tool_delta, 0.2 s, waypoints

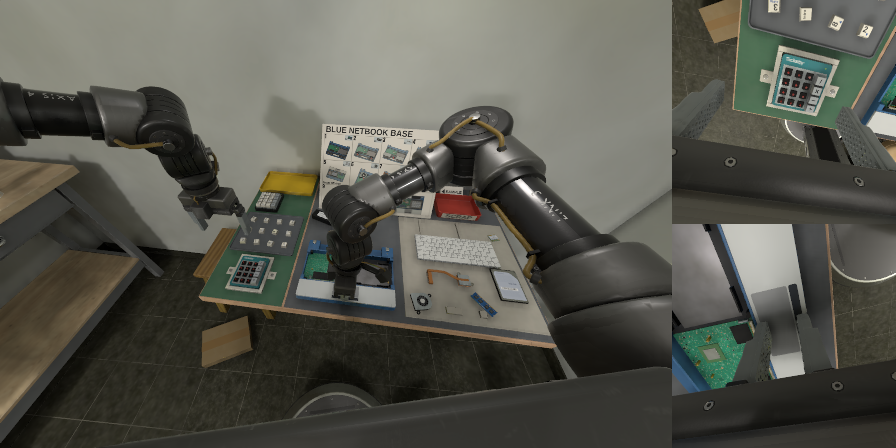R 26 567 273, 0 100 0, -13 0 -99, 27. L -291 442 387, 0 100 0, 99 0 -13, 110. Base. Camera 608, 0 74 67, 100 0 0

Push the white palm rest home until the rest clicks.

R501499500500500500496 L500500500 B500500500
